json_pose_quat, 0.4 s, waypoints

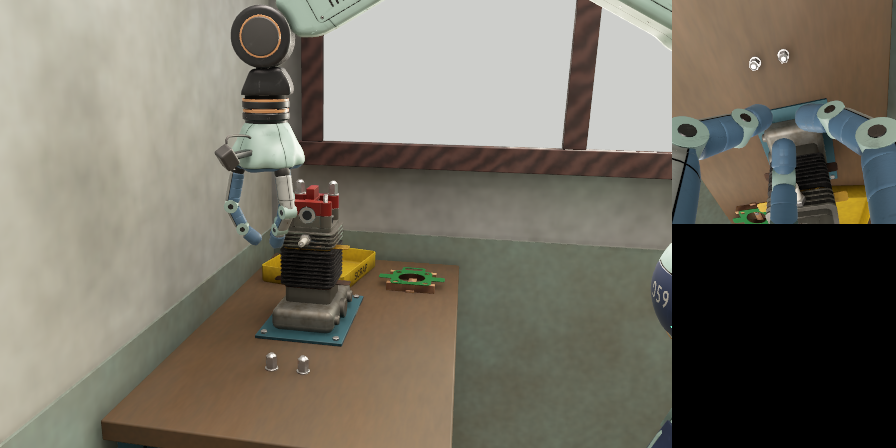R 629 7 196, -1 -1 -100, 59 -80 0, 20, tips 0 -18 146, 16 9 146, -16 9 147. Base. Camera 520 792 411, 2 -97 -25, -100 -3 1
{"arm": {"position": [0.629, 0.007, 0.196], "rotation": [0.003, 0.950, 0.313, -0.004], "gripper": 0.020, "thumb": [0.000, -0.018, 0.146], "index": [0.016, 0.009, 0.146], "middle": [-0.016, 0.009, 0.147]}, "base": [0.000, 0.000, 0.000]}

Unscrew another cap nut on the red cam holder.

{"arm": {"position": [0.610, -0.044, 0.265], "rotation": [0.003, 0.994, -0.110, -0.004], "gripper": 0.019, "thumb": [0.000, -0.017, 0.146]}}
